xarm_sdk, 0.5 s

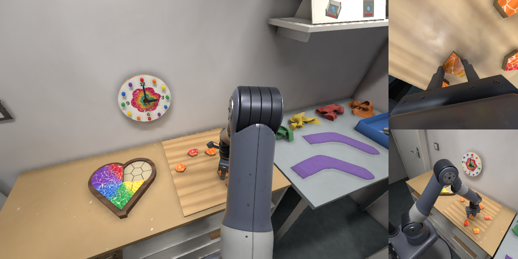R 461 -181 31, -1 0 -100, 79 -61 -1, 47. Base. Camera 22 124 710, 73 -26 -63, -34 -94 0
arm.set_servo_cartesian([460.8, -181.3, 30.6, -179.6, 0.3, 52.2])
arm.set_gripper_position(366)
base.move(0.0, 0.0, 0.0)

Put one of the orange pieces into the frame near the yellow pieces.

arm.set_servo_cartesian([460.7, -180.7, 33.5, -179.6, 0.3, 52.2])
arm.set_gripper_position(285)
base.move(0.0, -0.1, 0.0)
